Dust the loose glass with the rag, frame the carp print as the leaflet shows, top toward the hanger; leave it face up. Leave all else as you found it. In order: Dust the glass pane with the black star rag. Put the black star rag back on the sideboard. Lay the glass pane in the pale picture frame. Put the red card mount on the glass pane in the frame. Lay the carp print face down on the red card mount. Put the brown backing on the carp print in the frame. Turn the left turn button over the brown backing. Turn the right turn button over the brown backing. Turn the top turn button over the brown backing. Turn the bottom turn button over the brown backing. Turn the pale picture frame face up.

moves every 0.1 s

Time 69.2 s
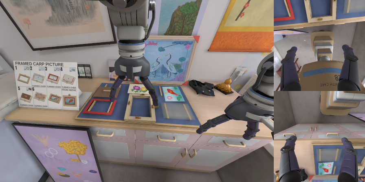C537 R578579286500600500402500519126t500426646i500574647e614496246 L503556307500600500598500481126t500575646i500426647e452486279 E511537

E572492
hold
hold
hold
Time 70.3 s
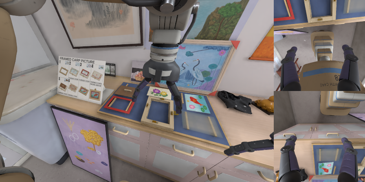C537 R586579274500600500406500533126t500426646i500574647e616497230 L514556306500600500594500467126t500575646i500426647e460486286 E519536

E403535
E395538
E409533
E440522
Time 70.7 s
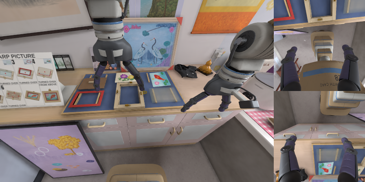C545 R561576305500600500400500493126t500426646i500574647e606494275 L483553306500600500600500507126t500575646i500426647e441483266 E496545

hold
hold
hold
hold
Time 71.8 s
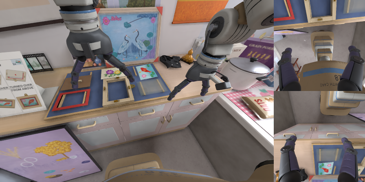C547 R553576311500600500401500483126t500426646i500574647e601493286 L475553304500600500599500517126t500593635i500409638e437482259 E490547

hold
hold
hold
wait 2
Rt500495498i500505498
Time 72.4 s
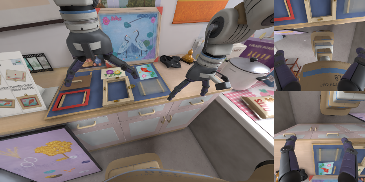C547 R553576311500600500401500483126t500425646i500574647e601493286 L475553304500600500599500517126t500601626i500398629e437482259 E490547

Rt500486492i500515493
Rt500479485i500523486
Rt500479483i500522484
Ri500515488
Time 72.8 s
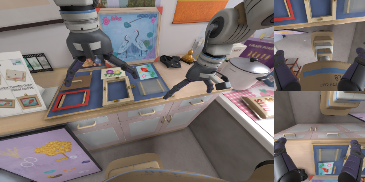C547 R553576311500600500401500483126t500402630i500597633e601493286 L475553304500600500599500517126t500601626i500398629e437482259 E490547

hold
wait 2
B500500501
B503496509
B507488523
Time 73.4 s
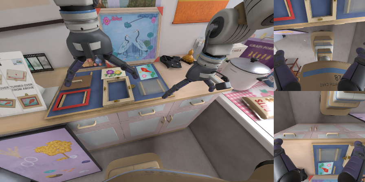C547 R553575311500600500401500483126t500399626i500601630e601493287 L475552304500600500599500517126t500601626i500398629e438482260 E490547

B512480540
B517474554
B521470564
B523467569
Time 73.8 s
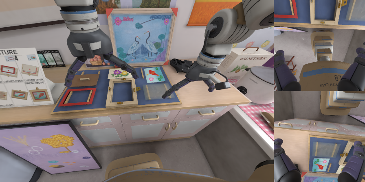C547 R553576311500600500401500483126t500399626i500601630e601493287 L475553304500600500599500517126t500602626i500398629e438483260 E490547

B523466571
B522468567
B519473557
B514480543
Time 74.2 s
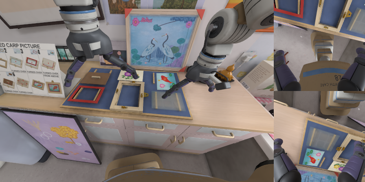C547 R553576311500600499401500483126t500399626i500601630e600493286 L475553304500600500599501517126t500602626i500398629e437482259 E490547

B508487527
hold
hold
hold
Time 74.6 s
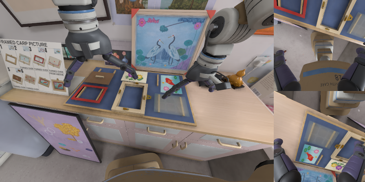C547 R553575311500600500401500483126t500399626i500601630e601493286 L475552304500600500599500517126t500602626i500398629e437482259 E490547

hold
R518501513504502500500t500502502i500497502 L502504501499493499500t500498502i500503502
R535503526509505500500t500512510i500487508 L503508502499485499500t500488510i500513508
R544504532511506500500t500512510i500487508 L504511502499482498500t500488510i500513509
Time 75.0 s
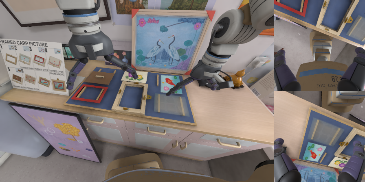C547 R560576316500600505401500486126t500403630i500597632e606495285 L476554304501600499596500527126t500598630i500403632e437484262 E490547

R544504532511506500500t500513510i500488508 L504511502499482498500t500487510i500512508e497507509
R544504533512506499500t500512509i500488508e524515491 L503511502499482498500t500488508i500510506
R542503532512506499500t500512508i500488508e521514491 L503510502499483498500t500495504i500507505
R543503532511506499500t500512506i500487507e520516492 L503510502499482498500t500497503i500506504
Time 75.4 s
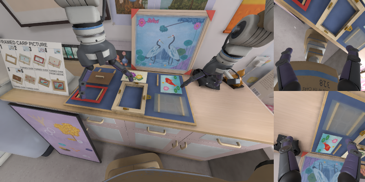C547 R578579331500598520400501494126t500419643i500581643e617502281 L478559306504600498586498551126t500583641i500416641e435487265 E490547

R544504532511506499500t500509503i500495502e520520494 L503511502499482498500t500501499i500501500
R545504533512506499500i500488504e521526496 L504511503499482498500t500492503i500513505
R543504532512506499500t500497499i500497501 L504510503499482498500t500499500i500501501e497508508
R543504533512506499500t500498500i500497500 L503510502499482498500t500492504i500513505e498506506
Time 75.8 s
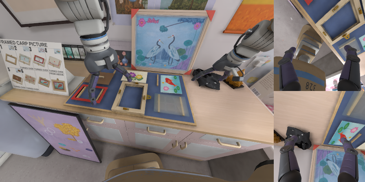C547 R596581345502594534400501503126t500427646i500570647e625511278 L480564308507600497569497572126t500579643i500424645e434491270 E490547

R543503532512506499500t500501500e514526498 L503510502499482498500t500501500i500497499
R543503533512506499500t500512504i500486504e513530500 L503510502499482498500
R544504532512506499500t500523505i500468505e511528499 L504511502499482498500
R542504531512506499500t500500499i500503499e508523499 L504511502499482498500
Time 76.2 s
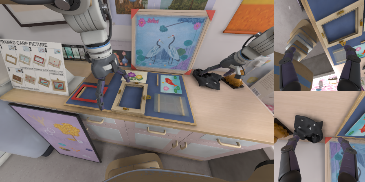C547 R614583360505588548401500511102t500438649i500557650e631522277 L482569309510599498548497588126t500579643i500422644e432494273 E490547

R536502527511506499500e505519501 L503510502499483498500
R525501518508504499500 L503510502499482498500
R513499509t500496499 L503511502499482498500
R504498503 L503511501499482498500
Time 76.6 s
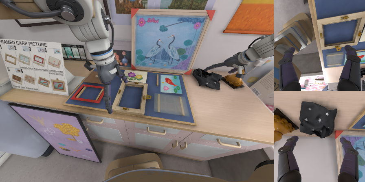C547 R626585368509583556401500516123t500430646i500569647e632527277 L483574310513599499524498597126t500580643i500421644e430499276 E490547

L503510502499482498500
R499498499501501500500 L504510502499482498500
L504510502499483498500
L503510502500483498500
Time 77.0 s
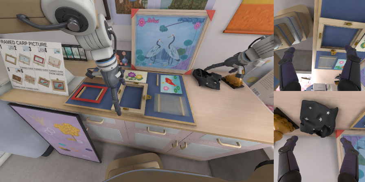C547 R626585368509582556401499517124t500430646i500570647e632527277 L485579312515599501498499600126t500580643i500421644e429503280 E490547

L503508501500485498500
L502506500500490499500
L500503500500495499500
hold
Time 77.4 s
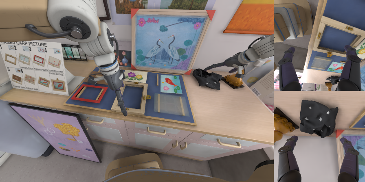C547 R626585368509582556401499517124t500430646i500570647e632527277 L487582313517599503482500598126t500580643i500421644e428506281 E490547

hold
L500498498500500500500
hold
hold
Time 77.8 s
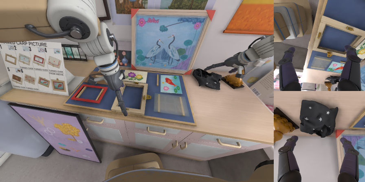C547 R626585368509582556401499517124t500430646i500570647e632527277 L487581313517599503482500598126t500580643i500421644e428506281 E490547

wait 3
R498497499 L498499498
R498496498 L498498498
R498496498 L498498498
hold
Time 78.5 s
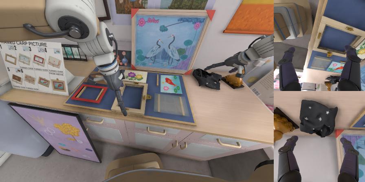C547 R626584368509582556401499517124t500430646i500570647e632527277 L486581313517599503482500598126t500580643i500421644e428506281 E490547

hold
R502514511t500502500i500498500
R504529523500499499500t500513500i500488500e489510522
R505536526i500488500e487512524
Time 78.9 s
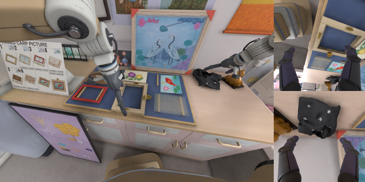C547 R627590374509582556401500516115t500434647i500565647e630528281 L486581313517599503482500598126t500580643i500421644e428506281 E490547

R504534522t500509500i500489500
R503531515t500505500i500489500
R502527508t500504500i500488500
R501523503t500505500i500489500
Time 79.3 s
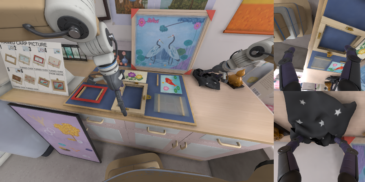C547 R628604381509582556401500516088t500445647i500550647e626533288 L486581313517599503482500598126t500580643i500421644e428506281 E490547

R500519501t500507500i500489500
R499512500t500508500i500488500
R499505499501500500500t500508500i500488500
Rt500508500i500488500
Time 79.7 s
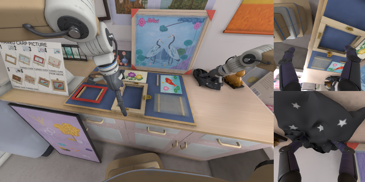C547 R628610381509582556401500516066t500454646i500536647e626536289 L486581313517599503482500598126t500580643i500421644e428506281 E490547

Rt500508500i500488500
Rt500509500i500488500
Rt500512500i500487500
Rt500512500i500489500
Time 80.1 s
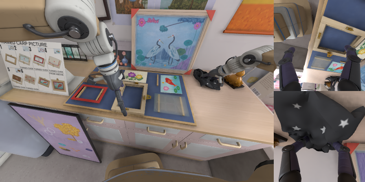C547 R628610381509582557401500516041t500465647i500522647e626536289 L486581313517599503482500598126t500580643i500421644e428506281 E490547

Rt500513499i500494499
Rt500513499i500496499
Rt500510500i500499500
Rt500510496i500482493
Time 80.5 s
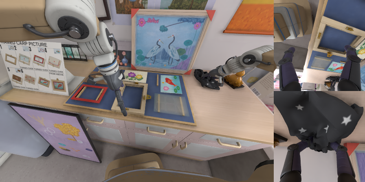C547 R628610381509582557401500516020t500480646i500516646e626536289 L486581313517599503482500598126t500580643i500421644e428506281 E490547

Rt500519491i500465482
Rt500524487i500460475
Rt500518492i500473484
hold
Rt500523488i500469478
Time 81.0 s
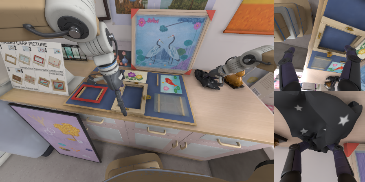C547 R628610381509582557401500516000t500486644i500503643e626536288 L486581313517599503482500598126t500580643i500421644e428506281 E490547

R499496499t500524487i500468477
R499478499
R499457499
R499446498
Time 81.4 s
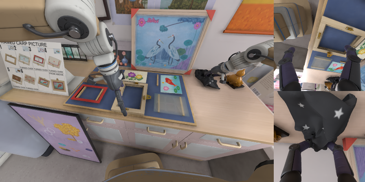C547 R628603381509582557401500516000t500486644i500502643e626533287 L486581313517599503482500598126t500580643i500421644e428506281 E490547

R499442498
R499443498e491475503
R497444498499499499500e488473503
R491445493499496499500e489473502
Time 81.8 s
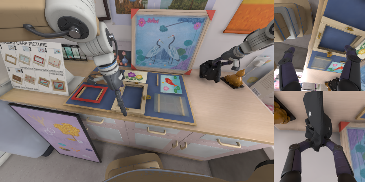C547 R628580381509582557401500515000t500486644i500502643e624523287 L486581313517599503482500598126t500580643i500421644e428506281 E490547

R484450487498492499500
R476461481498487498500
R470474477497484498500
R468486475497482498500
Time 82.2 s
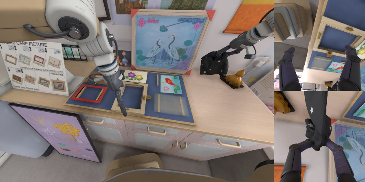C547 R619564375501583556400503498000t500486644i500502643e624516284 L486582313517599503482500598126t500580643i500421644e428506281 E490547

R467493475497481498500
R466497474496481498500e503495492
R466497475496481498500e501492493
R465497474496481498500
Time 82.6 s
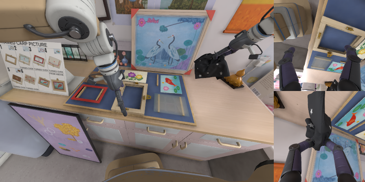C547 R605562365490585551404505472000t500486644i500502643e626515279 L486582313517599503482500598126t500580643i500421644e428506281 E490547

R466498475497481499500
R466498475497480499500
R466497475496481498500t500524487
R466497475496481498500i500467476e495490499
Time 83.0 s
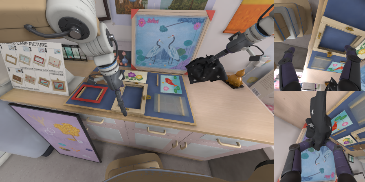C547 R592562355480588543415506448000t500486644i500503643e627514278 L486582313517599503482500598126t500580643i500421644e428506281 E490547

R466498475496481498500e495489498
R466498474497480499500e495491500
R466498475497481499500
R466497475496481498500
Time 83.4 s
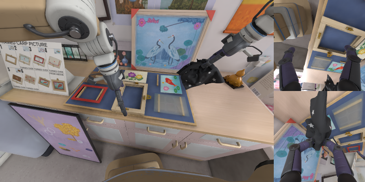C547 R578561344472590533432506427000t500486644i500502643e626510277 L486581313517599503482500598126t500580643i500421644e428506281 E490547

R466498475496481498500
R465497475497480499500
R466497475497481499500
R466497475496481498500
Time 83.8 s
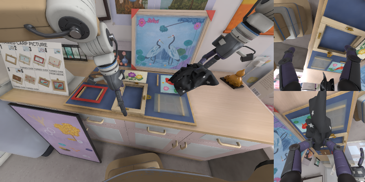C547 R564561334468592521454505411000t500486644i500502643e622507279 L486582313517599503482500598126t500580643i500421644e428506281 E490547

R466498475496481498500
R467498477497482499500e484489508
R470498479497484499500
R480498485498489499500
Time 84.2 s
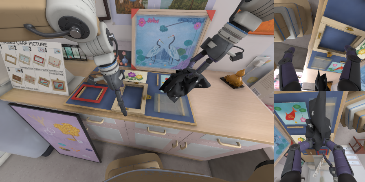C547 R551560325467594509478501402000t500486644i500502643e616502282 L486581313517599503482500598126t500580643i500421644e428506281 E490547

R489498492499494500500
R495498496
R498498498500499501500
hold
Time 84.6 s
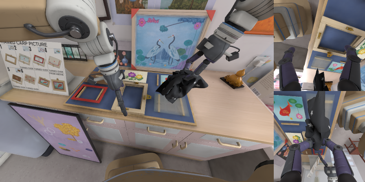C547 R548560323467594506484500401000t500486644i500502643e614501283 L487581313517599503482500598126t500580643i500421644e429506281 E490547

hold
hold
hold
hold
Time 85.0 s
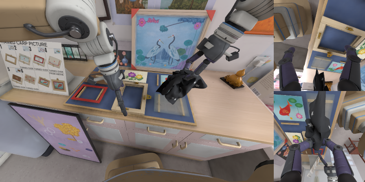C547 R548560323466594506484500401000t500486644i500502643e614501283 L487581313517599503482500598126t500580643i500421644e428506281 E490547

R500499498
hold
hold
hold
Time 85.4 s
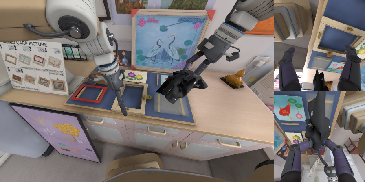C547 R549560323466594506484500401000t500486644i500502643e615501283 L487581313517599503482500598126t500580643i500421644e428506281 E490547

hold
hold
hold
hold
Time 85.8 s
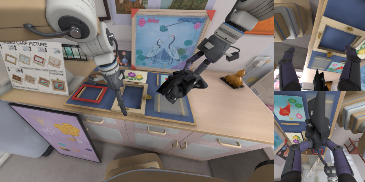C547 R549560323466594506484500401000t500486644i500502643e615501283 L487581313517599503482500598126t500580643i500421644e428506281 E490547

hold
hold
hold
R501502498
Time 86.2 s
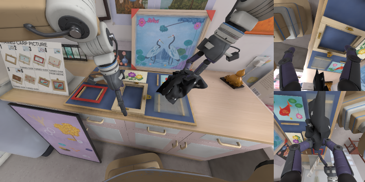C547 R549560323466594506484500401000t500486644i500502643e615501283 L487581313517599503482500598126t500580643i500421644e428506281 E490547

R508518497
R516536496
R520545495
R521546495
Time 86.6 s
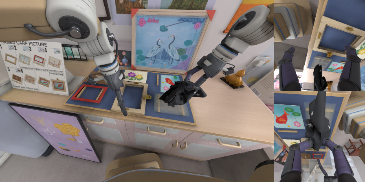C547 R555576322466594506484500401000t500486644i500502643e621510283 L487581313517599503482500598126t500580643i500421644e428506281 E490547

R520545495e516525497
R520546495e514524496
R517542496
R514538496
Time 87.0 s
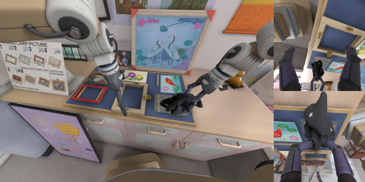C547 R563595320466594506484500401000t500486644i500502643e628521281 L486581313517599503482500598126t500580643i500421644e428506281 E490547

R508532497
R502525495e502516503
R494515482e503513500
R486507470
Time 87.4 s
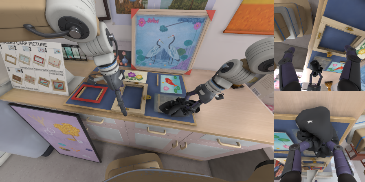C547 R563604316466594506484501401000t500486643i500502643e630527281 L486581313517599503482500598126t500580643i500421644e428506281 E490547

R472502476
R460501491
R453501503t500524487
R451501506
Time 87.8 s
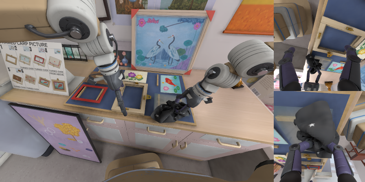C547 R547605313467594507484501401000t500486643i500502643e622524290 L486582313517599503482500598126t500580643i500421644e428506282 E490547

R452501508e456488534
R455501511
R471501524
R489501537
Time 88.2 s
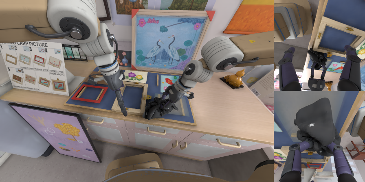C547 R533605321467594506484501401000t500486643i500502643e606520302 L487582313517599503482500598126t500580643i500421644e429506282 E490547

R505501543
R516501539
R530501521
R541501505e525502484
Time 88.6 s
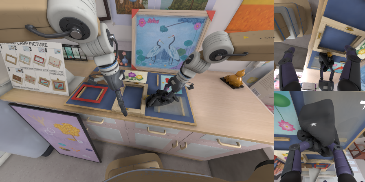C547 R541605334466594506484501401000t500486643i500502643e608522301 L487582313517599503482500598126t500580643i500421644e429506281 E490547

R547501494
R549501491
R546501488499500499500
R542501483
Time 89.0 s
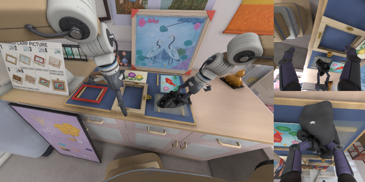C547 R560605330466594507484501401000t500486643i500502643e622524291 L487582313517599503482500598126t500580643i500421644e429506281 E490547

R526501470
R506501459
R489501458
R477501464e497495503
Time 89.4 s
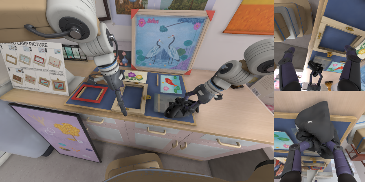C547 R562605316466594507484502401000t500486643i500502643e630528282 L486582313517599503482500598126t500580643i500421644e428506282 E490547

R465501481
R457501496
R452501505
R452501507
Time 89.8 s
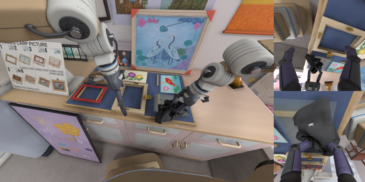C547 R545604315467594506484501401000t500486643i500502643e619522293 L486581313517599503482500598126t500580643i500421644e429506281 E490547

R455501512
R461501519e461494525
R478501531e473498516
R498501538e488503508
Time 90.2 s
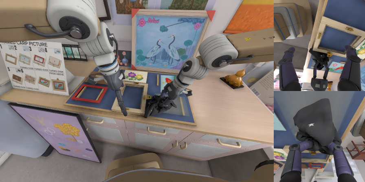C547 R533604325467594506484500401000t500486643i500503643e605519302 L487581313517599503482500598126t500580643i500421644e429506281 E490547

R518501534e505507500
R532501522e517505492
R542501507
R546501496
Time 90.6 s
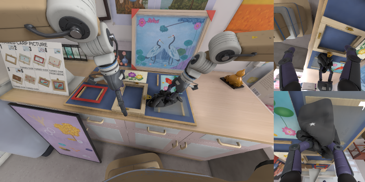C547 R546604332466594506484501401000t500486643i500502643e611520299 L487581313517599503482500598126t500580643i500421644e429506281 E490547

R548501492
R546501489
R538501480
R526501469
